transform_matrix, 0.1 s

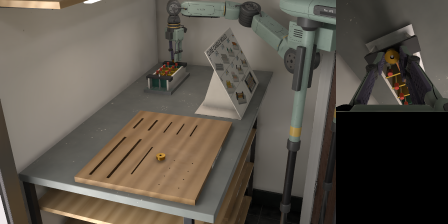R 779 280 103, 0 0 -100, -97 -24 0, 28. Base. Camera -839 1322 690, 77 -47 -42, -53 -84 -3
matrix: 0.238 -0.971 -0.002 0.779 -0.971 -0.238 0.003 0.280 -0.003 0.001 -1.000 0.103; gripper: 0.028
base: 0.000 0.000 0.000

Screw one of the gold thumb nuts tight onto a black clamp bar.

matrix: -0.152 -0.988 -0.001 0.778 -0.988 0.152 0.003 0.280 -0.003 0.001 -1.000 0.103; gripper: 0.038
